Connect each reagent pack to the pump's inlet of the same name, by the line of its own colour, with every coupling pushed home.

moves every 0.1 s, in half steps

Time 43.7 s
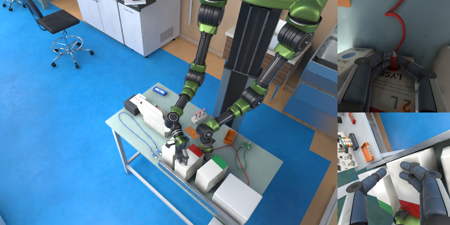C550 R523789405516579440462561570027t500476645i512521646m488518646e546744526 L551824433478596515561526425007t500513643i512490646m488488647e624743481

R509520503i500512502m500526504 L500498497t500491496i500505496m500508495
R509516503m500526504 Lt500506501i500492500m500494499
R507510504m500527504 L500496497t500511502i500487501m500489500
R507500504i500511502m500527504 L501494499t500512502i500487501m500489500
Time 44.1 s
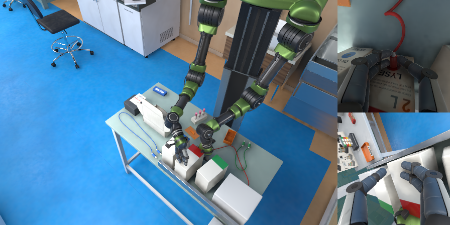C550 R523789404517579441462561570029t500476645i512524647m488521646e546744526 L551824433478596515561526425016t500517644i512485646m488484646e624744481

R506490505 L504492501i500491501
R504478507m500525503 L509482503t500503501i500497500m500497500
R504462507i500504501 L514468505
R503450506i500495499m500517501 L524452509t500499500
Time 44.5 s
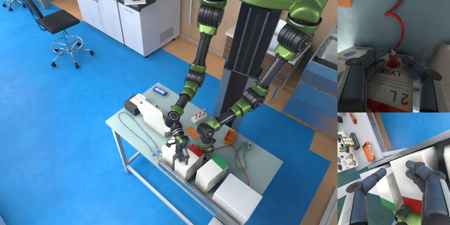C550 R524786404517579441463561570042t500476645i512533649m488537650e547745527 L552821432478596515561526425032t500525646i512477647m488476647e626745482

R503442506i500491498m500508500 L536438515
R503442503i500491498m500487498 L543434519
R503452503m500480497 L546436521
R503466500m500481497 L537452519
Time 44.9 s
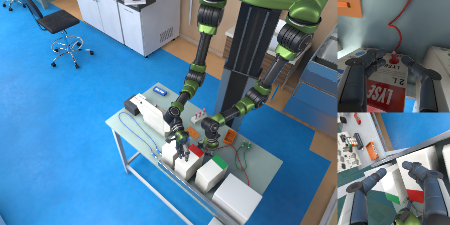C550 R524777405517579441463561570036t500476645i512524647m488535649e547745528 L558811435478596515561526425031t500524645i512477646m488476647e633747486

Rm500489498 L523472511
hold
hold
R500498503
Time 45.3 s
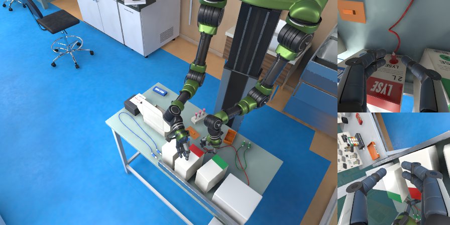C550 R524775405517579441463561570031t500476645i512524647m488524647e547745527 L561808436478596515561526425031t500524645i512477646m488476647e636748488

Rm500499500
R500496506 L503498503500498500500
R496490516499504504500 L504490504500492500500
R485484530497510509500 L507484504501484501500
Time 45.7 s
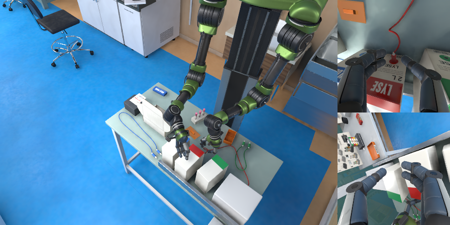C550 R523774405516579441463561570030t500476645i512524647m488523647e547745528 L561807436478596515562526426031t500524645i512477646m488476647e636748488

R469480556495518514500 L511480505501472501500
R455480579492524520500 L516482507501462501500
R446480595489528523500 L520486508502456504500
R442482602488530524500 L524488509502452507500
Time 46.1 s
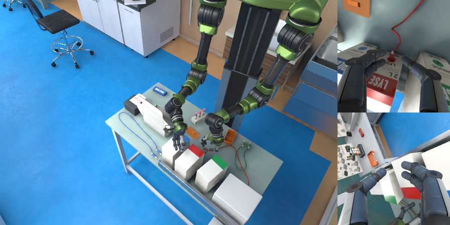C550 R516771416501577437465560572030t500476645i512524647m488523647e552749539 L563804437474596511574527439031t500524645i512477646m488476647e637749488

R439482602488530524500 L530492509500452511500
R438482601487532526500 L531494508500452511500
R436482599488532524500 L534498510500454514500
R438482598488530524500 L536498509499454516500
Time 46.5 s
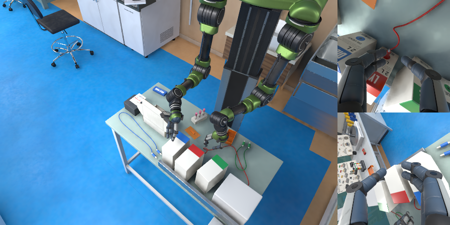C550 R505768433479571433470561573030t500476645i512524647m488523647e560751554 L567803438466594503586533461031t500524645i512477646m488476647e643750492

R447482588489528520500 L539500512500454517500
R458484573489524517500 L540502513500456517500
R470488552493518513500 L541504514501456520500
R480492536496512510500 L543504513501456520500
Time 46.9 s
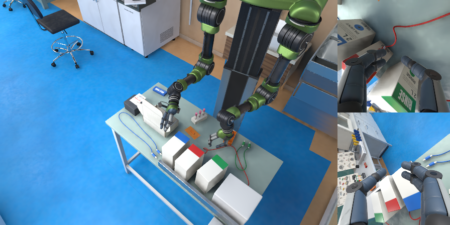C550 R497765446463564433474562574030t500476645i512524647m488523647e566751563 L573804440457590493590541484031t500524645i512477646m488476647e651751497

R489496520 L544504512502456521500
L546506513502456521500
L546506513503456520500
L546508516503456520500
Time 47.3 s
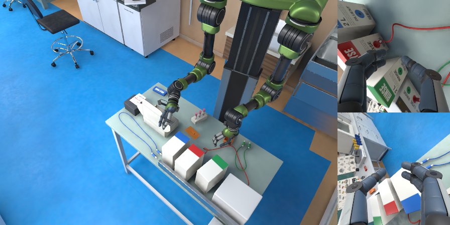C550 R495765448460563433474562574030t500476645i512524647m488523647e567751564 L580804441450585482585552507031t500524645i512477646m488476647e661751504

L547508514505456518500
L549508516505456518500
L549508516506454517500
L549506516507454515500
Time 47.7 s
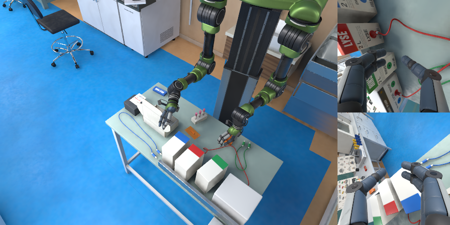C550 R495765448460563434474562574030t500476645i512524647m488523647e568751564 L588806443448580470575560529031t500524645i512477646m488476647e669750511

L549506516509454514500
L547506514510454512500
L549508516510454510500
L547508514510454510500
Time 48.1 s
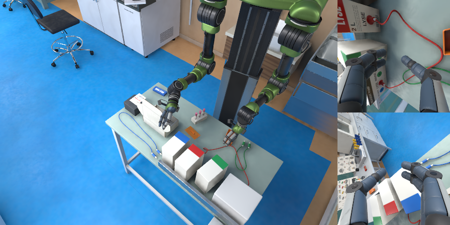C550 R495765448460563434474562574030t500476645i512524647m488523647e567751564 L596807445451578461559562551031t500524645i512477646m488476647e675748518

L548508513512454508500
L547508514513454510500
L546506513514454508500
L546506513516456507500
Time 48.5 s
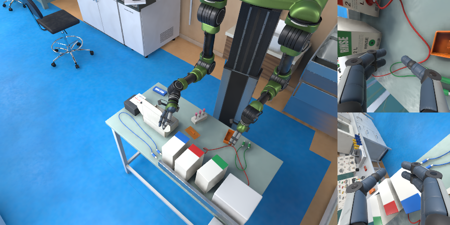C550 R495765448460563434474562574030t500476645i512524647m488523647e567751564 L604808447458579455540561569031t500524645i512477646m488476647e678746524

L546506513517456505500
L546506513518456504500
L544506512520456505500
L544506512521456504500
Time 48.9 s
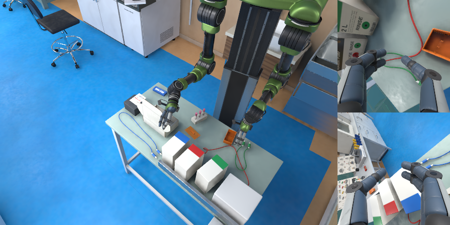C550 R495765448460563434474562574030t500476645i512524647m488523647e567751564 L611810449468583454519553582031t500524645i512477646m488476647e678745528

L543506510523456502500
L541506512523458502500
L540506510526458502500
L540506510526460502500
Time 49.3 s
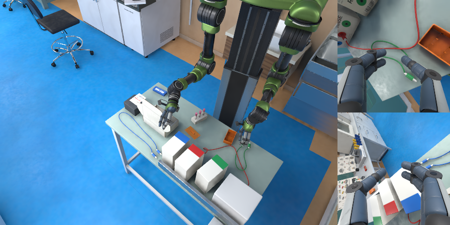C550 R495765448460563434474562574030t500476645i512524647m488523647e567751564 L618811451478588458497542591031t500524645i512477646m488476647e675744532

L537506507527460501500
L536506509525460499500
L534506508527460498500
L534508508527460498500
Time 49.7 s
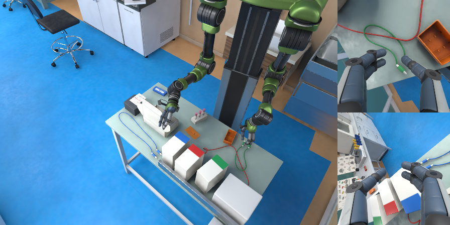C550 R495765448460563434474562574030t500476645i512524647m488523647e567751564 L624812452486594468475528593031t500524645i512477646m488476647e670745533

L534508508527460498500
L533510509525458496500
L530512506524458495500
L528514505522458494500
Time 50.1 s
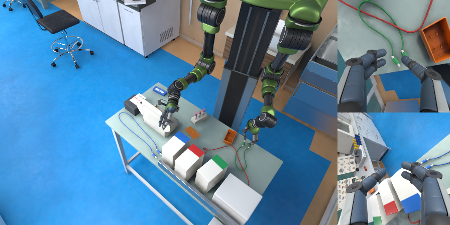C550 R495765448460563434474562574030t500476645i512524647m488523647e567751564 L630814453494598480454515587031t500524645i512477646m488476647e666746531

L527516506522458494500
L527518506521456495500
L523520505520456494500
L521524504515456493500
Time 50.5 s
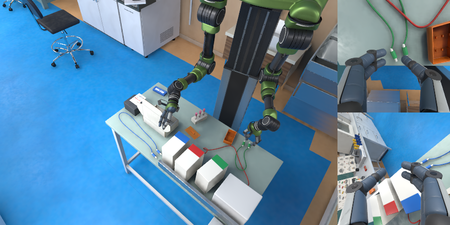C550 R495765448460563434474562574030t500476645i512524647m488523647e567751564 L634817454501600492434506575031t500524645i512477646m488476647e662747529

L517526505513460493500
L514528505511466494500
L510532504
L509534503506490497500
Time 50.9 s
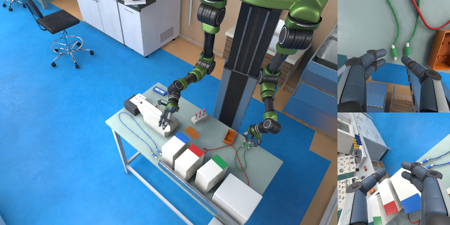C550 R495765448460563434474562574030t500476645i512524647m488523647e567751564 L637822455505600500420504560031t500524645i512477646m488476647e661747528

L506526503
hold
hold
hold
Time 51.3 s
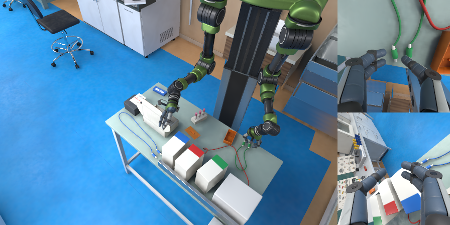C550 R495765448460563434474562574030t500476645i512524647m488523647e567751564 L638825455506600501419504559031t500524645i512477646m488476647e661748527

hold
L499518501t500497500i500502500m500502500
L496538499499500501500t500489497i500508498m500509498
L496548499t500496499i500503499m500503499
L497546500t500488495i500510497m500510497
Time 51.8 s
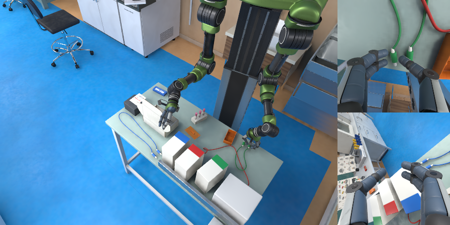C550 R495765448460563434474562574030t500476645i512524647m488523647e567751564 L637830455506600501419504559019t500517644i512481645m488482646e660748526

L500536503t500504502i500498501m500498501
L501526501t500500502i500501501m500501501
L501516501t500502503i500501502m500501502
L501510501t500498501
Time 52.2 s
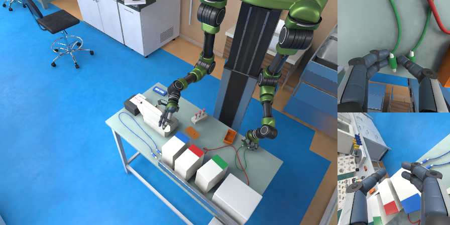C550 R495765448460563434474562574030t500476645i512524647m488523647e567751564 L637834455505600501420504559017t500516644i512483646m488483646e660748524

Lt500498501i500504500m500504500
Lt500498501i500505500m500505500
Lt500498501m500505500
Lt500502501i500499500m500501500
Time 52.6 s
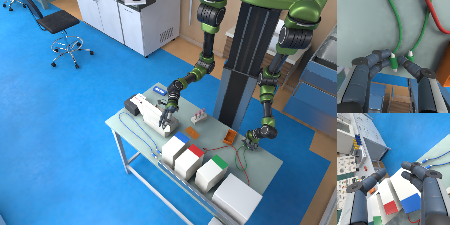C550 R495765448460563433474562574030t500476645i512524647m488523647e567751564 L636834455505600500420503559011t500515645i512486647m488487647e660748524

Lt500492497i500506497m500507497
Lt500483492i500514494m500514493
Lt500475487i500520491m500520490
Lt500477488
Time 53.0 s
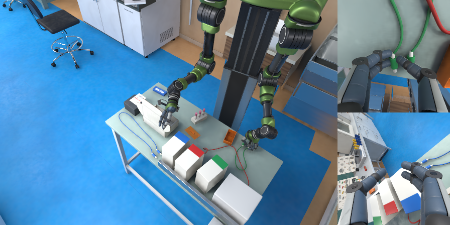C550 R495765448460563433474562574030t500476645i512524647m488523647e567751564 L636834455505600500419504559008t500513643i512488645m488488646e660749524

hold
hold
L501480499499500499500
L501454496496502499500
L498436493492514500500
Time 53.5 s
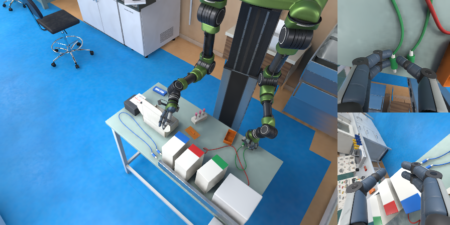C550 R495765448460563434474562574030t500476645i512524647m488523647e567751564 L637832455505600499420505559007t500513643i512489645m488488646e661748525

L498436493486526500500
L497448492484536499500
L497458489483542498500
L495468487482544496500
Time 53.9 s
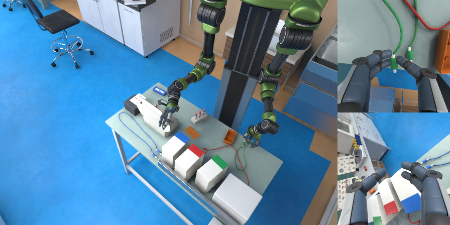C550 R495765448460563433474562574030t500476645i512524647m488523647e567751564 L636823453505599490431510572007t500513643i512489645m488488646e662747528

L497474486482546496500
L495480485480544495500
L495482485480544495500
L494484483479544494500
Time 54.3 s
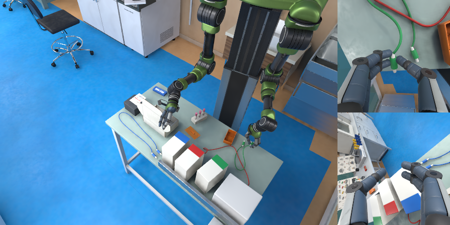C550 R495765448460563434474562574030t500476645i512524647m488523647e567751564 L635819450503598478452521585007t500513643i512489645m488488646e664747529

L495486482477544492500
L494488480477542492500
L494490480476542491500
L494492480477542489500
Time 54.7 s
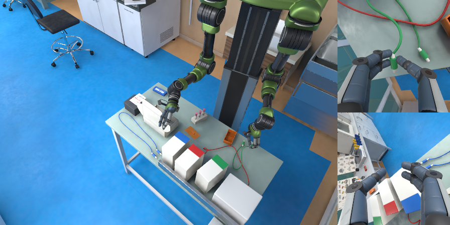C550 R495765448460563434474562574030t500476645i512524647m488523647e567751564 L634817446500594465475534591007t500513643i512489645m488488646e667746530

L492492479477542489500
L494492478477542489500
L492492476478542488500
L494492478478542488500
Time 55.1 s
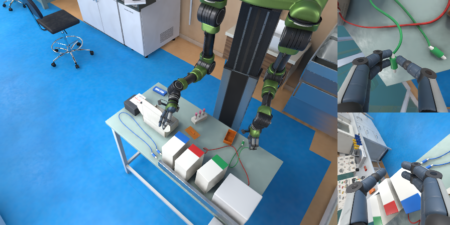C550 R495765448460563434474562574030t500476645i512524647m488523647e567751564 L633816442496589454500546589007t500513643i512489645m488488646e670746530

L492492476480544486500
L492492476481544488500
L492492473483544486500
L494490475483544486500
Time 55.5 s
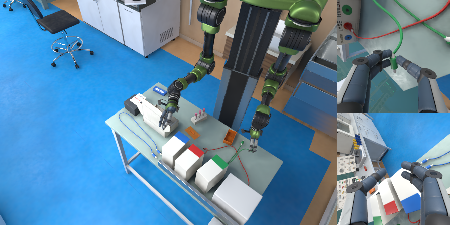C550 R495765448460563434474562574030t500476645i512524647m488523647e567751564 L631814437490584446525555580007t500513643i512489645m488488646e671746529

L492490473484544485500
L492490473485544486500
L492492473487544485500
L492492473488544483500
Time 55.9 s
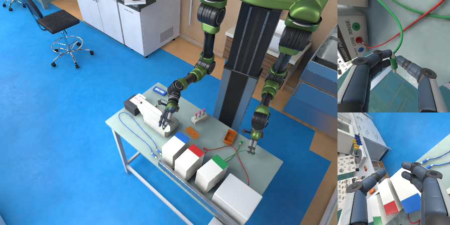C550 R495765448460563434474562574030t500476645i512524647m488523647e567751564 L629813432482580443549558565007t500513643i512489645m488488646e671746528

L489494473490544482500
L489494473490544482500
L488494472492544482500
L489496471494544480500
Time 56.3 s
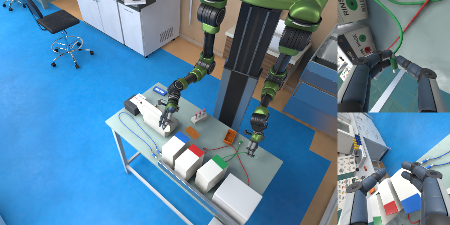C550 R495765448460563434474562574030t500476645i512524647m488523647e567751564 L627812428476579444569555547007t500513643i512489645m488488646e671747526

L489496471495544479500
L488498472497544477500
L487500473499544477500
L487502473501542476500
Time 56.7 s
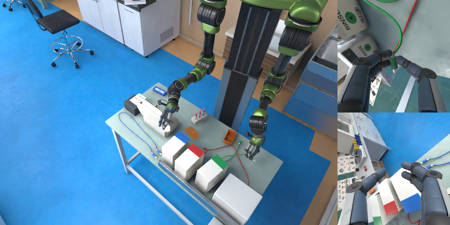C550 R495765448460563434474562574030t500476645i512524647m488523647e567751564 L625812423472581449585546526007t500513643i512489645m488488646e668749521

L485502472501542476500
L485504472504540476500
L485506472505540474500
L484508474508540474500
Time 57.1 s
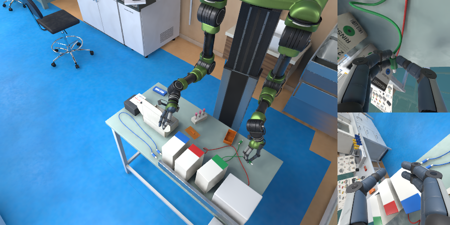C550 R495765448460563434474562574030t500476645i512524647m488523647e567751564 L623813418472586457594533506007t500513643i512489645m488488646e665750515

L484508474508540474500
L484510474508542474500
L484510474511542474500
L482512475511540474500
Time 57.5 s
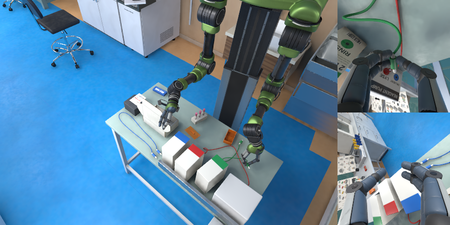C550 R495765448460563434474562574030t500476645i512524647m488523647e567751564 L620815414477592468597519484007t500513643i512489645m488488646e661751508

L481512474512540476500
L481512474511542477500
L480514475512542478500
L480514475512542478500
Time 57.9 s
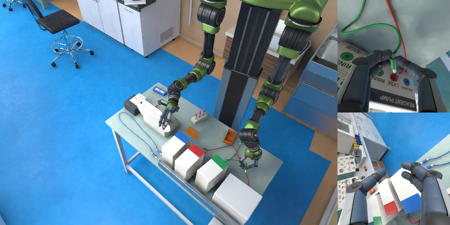C550 R495765448460563434474562574030t500476645i512524647m488523647e568751564 L617817409483596480592508462007t500513643i512489645m488488646e656752500

L478516474511542480500
L478516474511544483500
L477516472509544484500
L477518472511546486500
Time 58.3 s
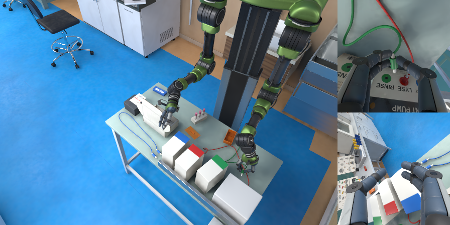C550 R495765448460563434474562574030t500476645i512524647m488523647e568751564 L613820405490599490580502441007t500513643i512489645m488488646e651751493

L477516472508546488500
L480516475507542490500
L482514478504536493500
L482512481501526496500
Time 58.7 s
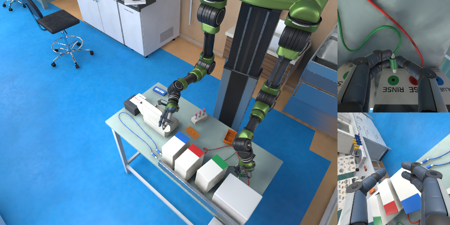C550 R495765448460563434474562574030t500476645i512524647m488523647e568751565 L609823400495600496564500423007t500513643i512489645m488488646e648750487

L484510482501516499500
L487506488
L494504495500504500500
hold
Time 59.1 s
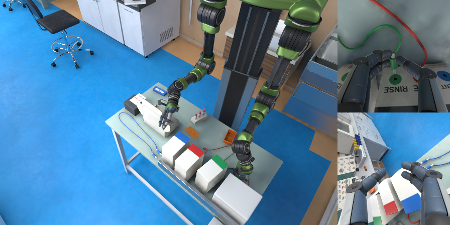C550 R495765448460563434474562574030t500476645i512524647m488523647e568751565 L607825398496600497558500418007t500513643i512489645m488488646e646749484

L501498501
hold
hold
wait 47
L497498497
